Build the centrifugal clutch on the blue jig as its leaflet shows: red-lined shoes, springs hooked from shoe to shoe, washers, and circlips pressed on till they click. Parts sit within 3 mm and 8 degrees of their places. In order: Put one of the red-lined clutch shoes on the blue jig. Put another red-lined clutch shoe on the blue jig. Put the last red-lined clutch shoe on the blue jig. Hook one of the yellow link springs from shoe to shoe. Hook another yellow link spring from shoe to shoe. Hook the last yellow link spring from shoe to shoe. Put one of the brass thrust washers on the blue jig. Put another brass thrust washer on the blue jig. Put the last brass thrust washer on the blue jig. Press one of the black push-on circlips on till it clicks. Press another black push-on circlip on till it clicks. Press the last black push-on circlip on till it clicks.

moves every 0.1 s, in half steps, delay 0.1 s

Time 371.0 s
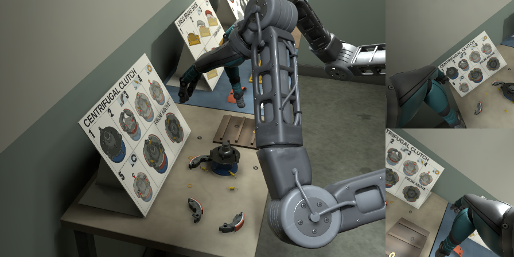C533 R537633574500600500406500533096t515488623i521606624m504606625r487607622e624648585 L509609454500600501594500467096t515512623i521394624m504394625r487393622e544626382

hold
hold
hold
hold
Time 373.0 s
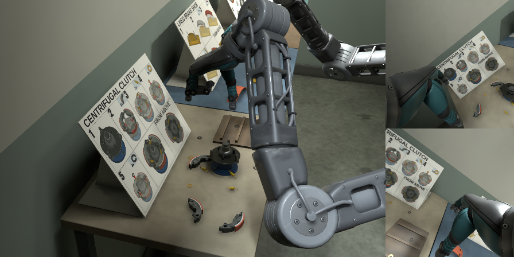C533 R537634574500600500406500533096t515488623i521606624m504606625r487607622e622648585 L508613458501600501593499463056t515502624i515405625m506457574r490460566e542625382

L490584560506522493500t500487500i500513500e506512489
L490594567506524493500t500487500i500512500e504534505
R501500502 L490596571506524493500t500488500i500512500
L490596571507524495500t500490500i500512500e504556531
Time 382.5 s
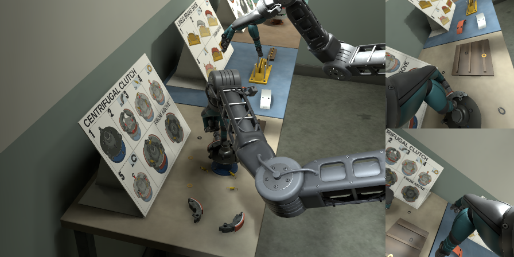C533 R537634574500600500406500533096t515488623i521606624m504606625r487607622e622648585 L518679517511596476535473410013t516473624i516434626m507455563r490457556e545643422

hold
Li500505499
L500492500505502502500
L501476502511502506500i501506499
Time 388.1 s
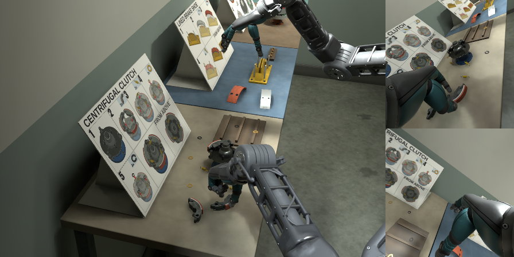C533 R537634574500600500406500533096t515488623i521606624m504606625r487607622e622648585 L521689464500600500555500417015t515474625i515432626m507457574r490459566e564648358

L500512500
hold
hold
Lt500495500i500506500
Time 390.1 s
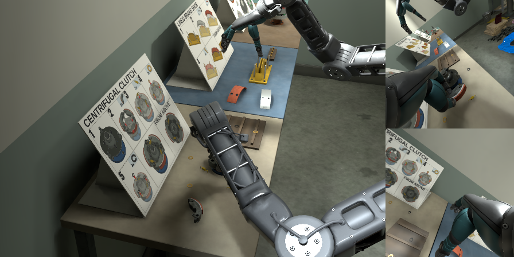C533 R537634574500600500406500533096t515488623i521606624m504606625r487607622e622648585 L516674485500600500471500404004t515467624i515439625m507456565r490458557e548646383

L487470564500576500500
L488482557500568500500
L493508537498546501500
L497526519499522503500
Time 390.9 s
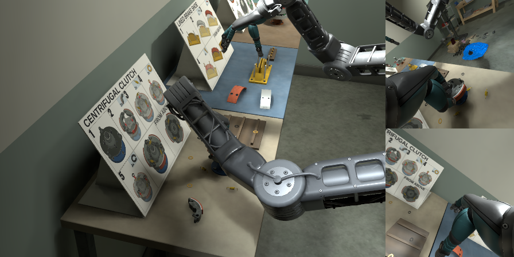C533 R537634574500600500406500533096t515488623i521606624m504606625r487607622e622648585 L514673499499600500423499436004t515466623i516439625m507455563r490457556e542639414

L497500499499498498500
L497500497499490492500
L494500496497484486500
L494502496495486489500
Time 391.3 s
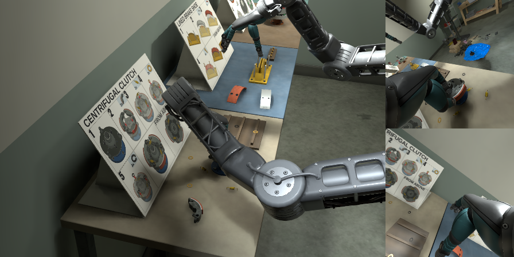C533 R537634574500600500406500533096t515488623i521606624m504606625r487607622e622648585 L514673499503600499426502433004t515466623i516439625m507455563r490457556e543639414

L497504499498492494500
L501504502
L501504502
L501504502
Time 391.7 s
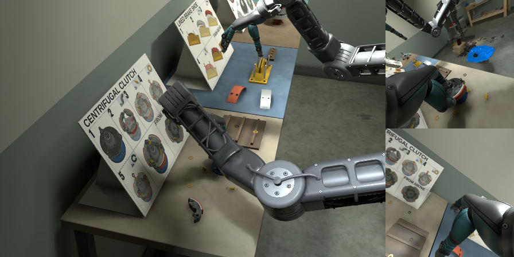C533 R537634574500600500406500533096t515488623i521606624m504606625r487607622e622648585 L513674498507600498430504429004t515466623i516439625m507455563r490457556e543640415

L500504500
L500506500
L500508500
L500510500t505467484
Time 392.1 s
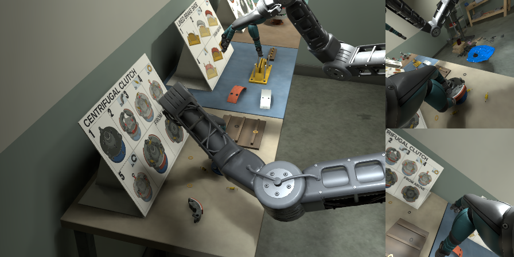C533 R537634574500600500406500533096t515488623i521606624m504606625r487607622e622648585 L513675498507600498430504429004t515466623i516439625m507455563r490457556e543640415

L500500500
L500496500500500500500
L500498500
hold
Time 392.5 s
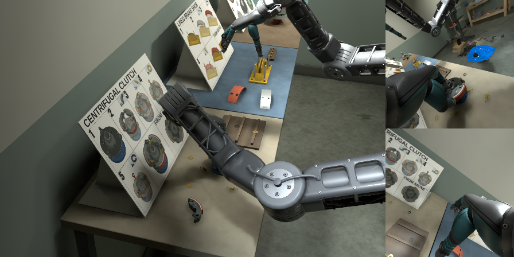C533 R537634574500600500406500533096t515488623i521606624m504606625r487607622e622648585 L513675499507600499430504429004t516466623i516439625m507455563r490457556e543641415

hold
hold
hold
L500496500497500497500
L500492500493502494500
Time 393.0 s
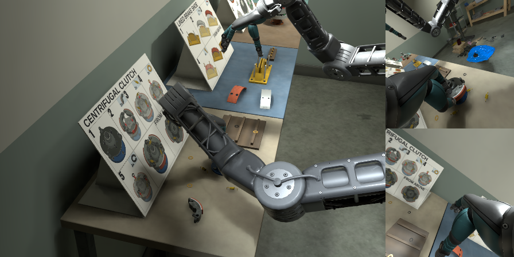C533 R537634574500600500406500533096t515488623i521606624m504606625r487607622e622648585 L513675498507600499430504429004t515466623i516439625m507455563r490457556e543641415

L499492503487502490500
L499494503487502488500
L499494503491502493500
hold
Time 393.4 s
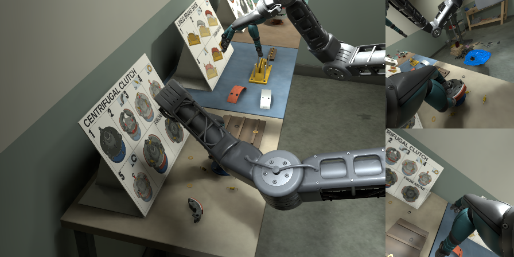C533 R537634574500600500406500533096t515488623i521606624m504606625r487607622e622648585 L513674498514599491429503430004t516466623i516439625m507455563r490457556e543638420

R500500500
hold
hold
L499502503
L499504503
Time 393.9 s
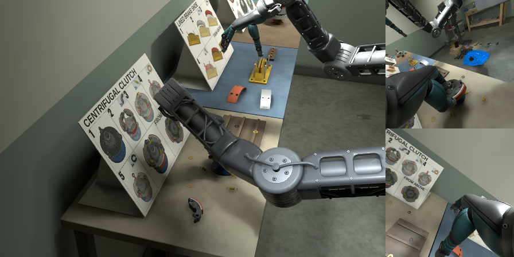C533 R537634574500600500406500533096t515488623i521606624m504606625r487607622e622648585 L513673498514599490429503430004t516466623i516439625m507455563r490457556e543637421

hold
L500504500
L500504500
L500506500
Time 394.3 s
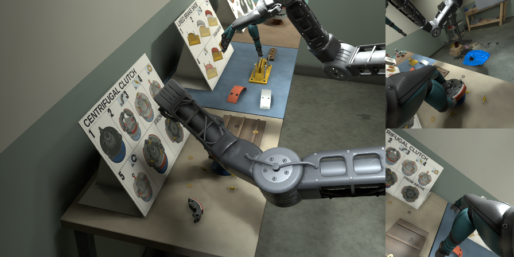C533 R537634574500600500406500533096t515488623i521606624m504606625r487607622e622648585 L513675499514599490429503430004t516466623i516439625m507455563r490457556e543637422

L500506500
L500508500
L500508500
L500510500
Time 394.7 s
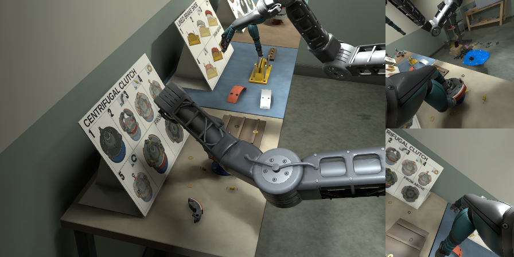C533 R537634574500600500406500533096t515488623i521606624m504606625r487607622e622648586 L513676499514599490429503430004t516466623i516439625m507455563r490457556e543638422

L500512500502498499500
L500512500
L499510498
L500508500501500502500
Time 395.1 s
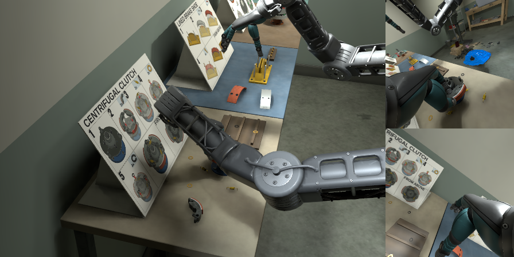C533 R537634574500600500406500533096t515488623i521606624m504606625r487607622e622648585 L513678499514599491429504429004t516466623i516439625m507455563r490457556e543639421

L500506500
hold
hold
Lt503475490i505527488
L500500500t501491497i502510497
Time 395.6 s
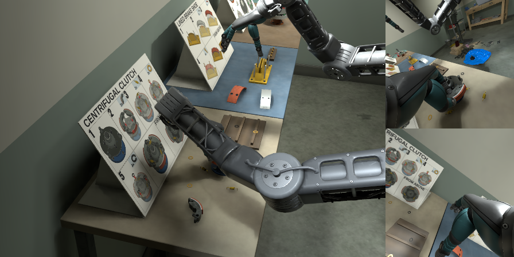C533 R537634574500600500406500533096t515488623i521606624m504606625r487607622e622648585 L513679499513599491429503429004t516466623i516439625m507455563r490457556e544640421

Lt500501500i500499500
Lt500503500i500497500
hold
hold
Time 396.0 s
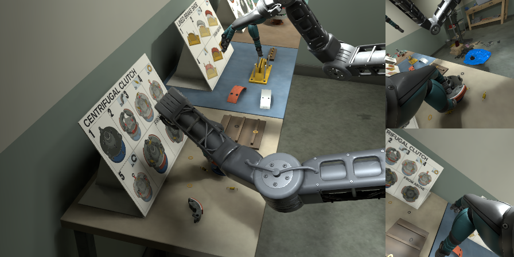C533 R537634574500600500406500533096t515488623i521606624m504606625r487607622e622648585 L513680499513599491429503429008t516469624i516437625m507455563r490457556e544640421

L500500500502500499500
L502500499510496498500i500501500
L504500498520492496500
L507500497528490495500
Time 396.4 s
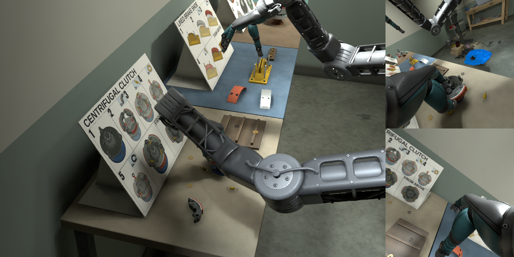C533 R537634574500600500406500533096t515488623i521606624m504606625r487607622e622648585 L513679499514599494430506429009t516470624i516436625m507455563r490457556e544641419

L508498499530488494500
L508498499528490495500
L506498500524492495500
L504500500514494497500t500498499
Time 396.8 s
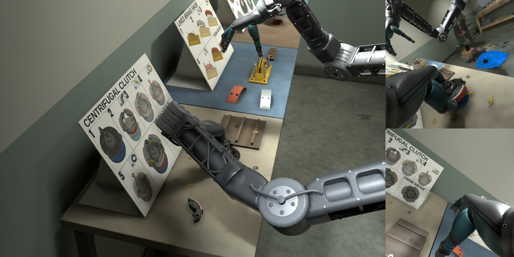C533 R537634574500600500406500533096t515488623i521606624m504606625r487607622e622648585 L515679499517598515436522426010t516471624i516437625m507455563r490457556e546648410

Lt501496499
hold
L501500502t501495499
L501498502
L502484499495500504500t501494498
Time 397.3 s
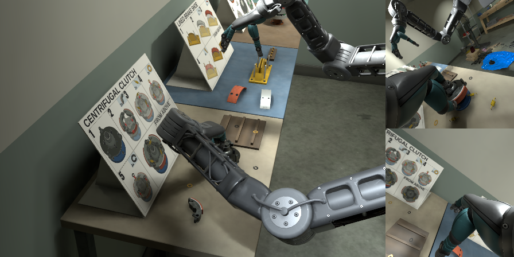C533 R537634574500600500406500533096t515488623i521606624m504606625r487607622e622648585 L515679499518596521438527426011t515472624i516437625m507455563r490457556e547651408

L501470497490502508500t501498499i499496500m500500502r500501502
L496466484488510513500t501499499m500500504r500501505e484466493
L489478468490518517500t500504501m500501504r500501505
L479498442499530520500t499505502m499501507r500501505
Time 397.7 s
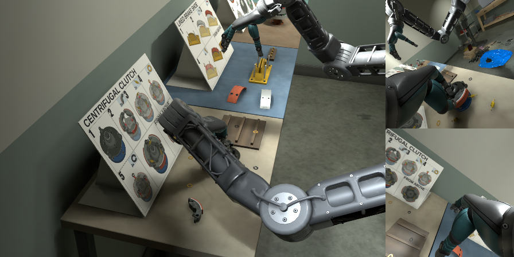C533 R537634574500600500406500533096t515488623i521606624m504606625r487607622e622648585 L515674498513598516435520427010t516469623i515434625m507455565r490458558e545647407

L472520421507542517500i500499500r500501505
L466532401511550517500m500499504r500501504
L464534396512554519500m500500502r500501503
L466532400510552520500m500500502
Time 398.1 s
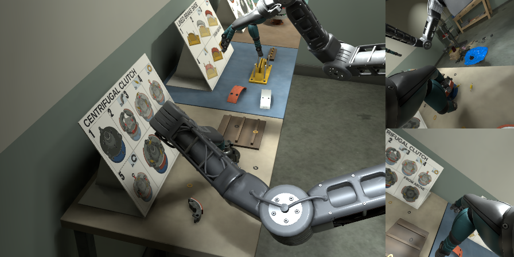C533 R537634574500600500406500533096t515488623i521606624m504606625r487607622e622648585 L509677483504599517416512447015t515474625i515431625m506456571r490459564e544645401

L471528412507546517500
L477522434505536513500m500500502
L484516455502526510500
L490508476500514506500
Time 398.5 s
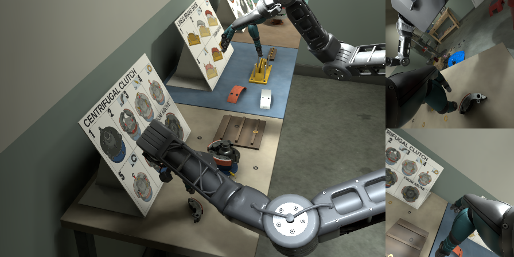C533 R537634574500600500406500533096t515488623i521606624m504606625r487607622e622648585 L503682465498597523403503478015t515475625i515431625m506457573r490460566e545644395

hold
hold
L501500502
hold
hold
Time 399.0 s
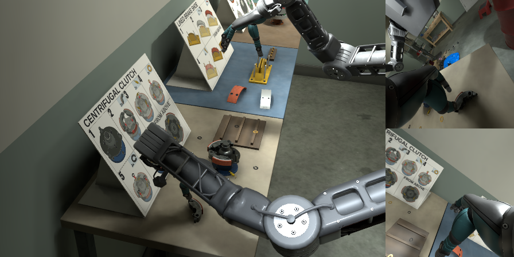C533 R537634574500600500406500533096t515488623i521606624m504606625r487607622e622648585 L502684462497597523401501484015t515475625i515431625m506457574r490460566e545644394

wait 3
L503512490
L505524481501498502500
L507532480
L505530485e506506483
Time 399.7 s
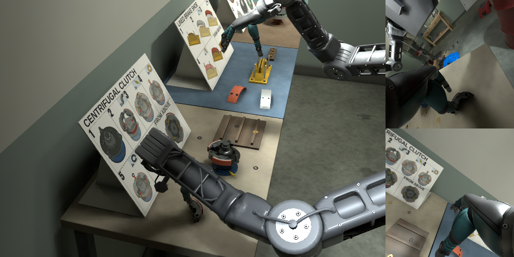C533 R537634574500600500406500533096t515488623i521606624m504606625r487607622e622648585 L502687460496597524401500483015t515475625i515431625m506457574r490460566e545645392

L503528497
L498522501
hold
L500504500
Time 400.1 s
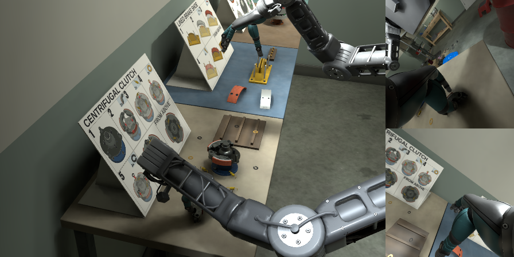C533 R537634574500600500406500533096t515488623i521606624m504606625r487607622e622648585 L503692459496597524401500483015t515475625i515431625m506457574r490460566e546646390

hold
hold
Lt500494500i500505500
hold
Lt499494500i500505500
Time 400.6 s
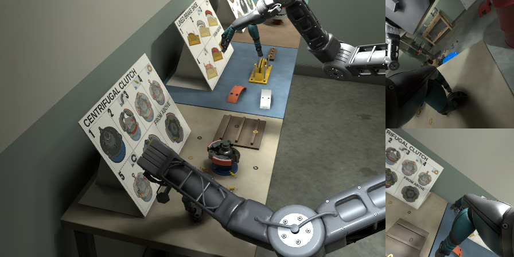C533 R537634574500600500406500533096t515488623i521606624m504606625r487607622e622648585 L503692459496597524401500483011t515472625i515434626m506457574r490460566e547647390

Lt499500500i501505500
Li501506500
Lt501492498i501507498
Lt502481494i502513495m500500497r500500498
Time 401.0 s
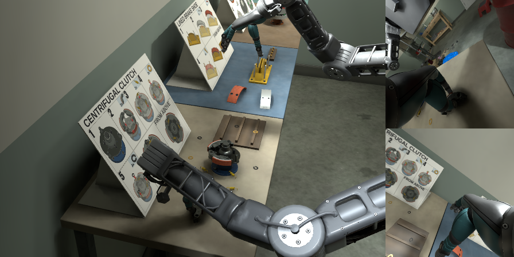C533 R537634574500600500406500533096t515488623i521606624m504606625r487607622e622648585 L503692459496597524401500483008t515471625i516439626m506457574r490460566e547647390

Lt502478493i502514494r500500497
L501496502i502515495m500500497
L502476504t501482494i502516494m500500497r500500497
L507454512500504500500m500500497r500500497
